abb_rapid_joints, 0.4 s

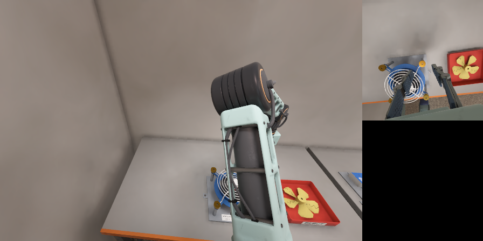R joints -18 42 -50 99 38 57 124, 510 -153 1002, -1 0 -100, 17 -99 0, 60. Torso joints 422. Base. Camera 7 144 1575, 81 9 -59, 11 -99 0
MoveAbsJ [-18.5,42.3,-50.4,99.2,37.6,57.2,124.1], vmax, fine, tool0;
g_MoveTo 59.7;
Set_torso [422.1];
Set_base [0.0,0.0,0.0];

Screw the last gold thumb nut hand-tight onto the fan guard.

MoveAbsJ [-12.2,35.2,-41.7,97.5,26.6,58.0,85.3], vmax, fine, tool0;
Set_base [-0.2,0.1,0.0];
